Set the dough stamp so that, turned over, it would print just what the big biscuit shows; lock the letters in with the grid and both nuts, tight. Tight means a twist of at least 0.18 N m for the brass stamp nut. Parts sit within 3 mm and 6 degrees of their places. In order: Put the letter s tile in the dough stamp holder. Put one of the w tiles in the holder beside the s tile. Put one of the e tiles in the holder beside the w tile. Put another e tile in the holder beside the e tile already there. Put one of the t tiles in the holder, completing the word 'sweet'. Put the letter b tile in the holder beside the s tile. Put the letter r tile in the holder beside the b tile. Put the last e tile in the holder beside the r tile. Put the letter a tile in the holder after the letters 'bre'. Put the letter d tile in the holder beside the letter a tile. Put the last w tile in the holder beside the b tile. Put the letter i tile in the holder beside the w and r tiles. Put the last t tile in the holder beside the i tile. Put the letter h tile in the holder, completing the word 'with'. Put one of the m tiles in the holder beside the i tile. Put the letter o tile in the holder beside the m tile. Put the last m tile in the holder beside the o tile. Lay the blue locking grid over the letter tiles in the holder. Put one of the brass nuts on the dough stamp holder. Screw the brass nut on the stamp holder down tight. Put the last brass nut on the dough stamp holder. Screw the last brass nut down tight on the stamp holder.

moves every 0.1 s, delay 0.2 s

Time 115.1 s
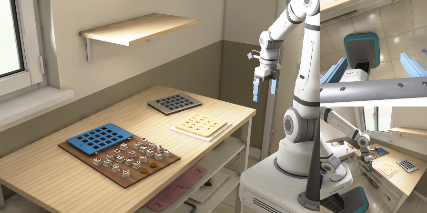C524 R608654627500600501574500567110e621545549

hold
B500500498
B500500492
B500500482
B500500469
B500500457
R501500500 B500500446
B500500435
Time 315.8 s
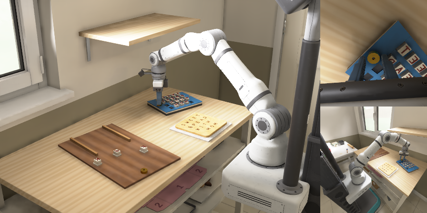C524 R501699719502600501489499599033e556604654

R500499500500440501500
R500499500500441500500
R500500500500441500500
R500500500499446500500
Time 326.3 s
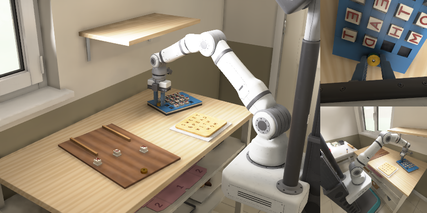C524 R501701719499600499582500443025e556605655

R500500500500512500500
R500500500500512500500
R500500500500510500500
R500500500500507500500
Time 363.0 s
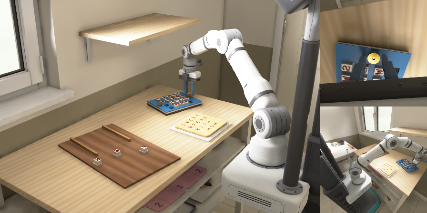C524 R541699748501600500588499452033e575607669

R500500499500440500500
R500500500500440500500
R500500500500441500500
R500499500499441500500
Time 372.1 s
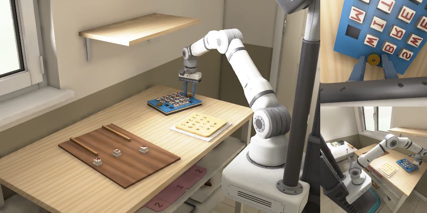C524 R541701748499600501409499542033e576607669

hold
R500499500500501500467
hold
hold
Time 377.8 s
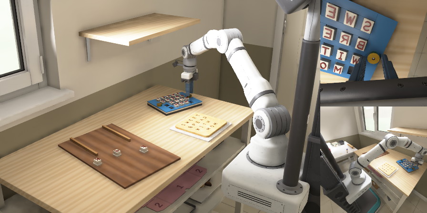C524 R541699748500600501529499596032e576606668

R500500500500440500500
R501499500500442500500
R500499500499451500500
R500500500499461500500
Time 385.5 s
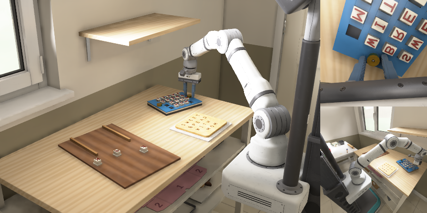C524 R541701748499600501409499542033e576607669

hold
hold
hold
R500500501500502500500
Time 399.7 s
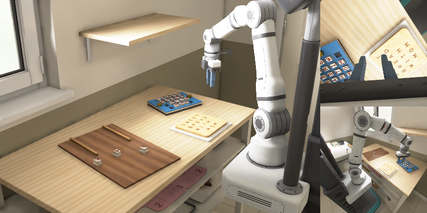C524 R562668700500600499529499404031e595570623

done
